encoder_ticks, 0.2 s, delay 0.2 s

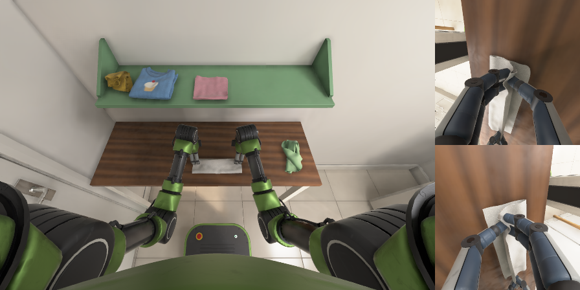R joints -14 7 102 -3 -88 -162, 480 -106 839, -33 7 -94, -94 4 34, 0, tips 0 -7 145, 12 2 147, -12 2 147. L joints -13 7 102 -3 -88 -163, 479 112 838, -34 -7 -94, 94 4 -34, 0, tips 0 7 146, 12 -4 146, -12 -3 146. Torso joints 625. Base. Camera 102 0 1616, 52 0 -85, 0 -100 0
1887,2126,3207,2010,1042,201,0,0,-7,145,12,2,147,-12,2,147,1898,2122,3210,2016,1042,191,0,0,7,146,12,-4,146,-12,-3,146,625,0,0,2048

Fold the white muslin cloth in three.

1888,2131,3196,2011,1044,202,0,0,17,131,12,-18,136,-12,-18,136,1899,2126,3200,2016,1046,191,0,0,-19,131,12,14,137,-12,15,137,625,0,0,2048
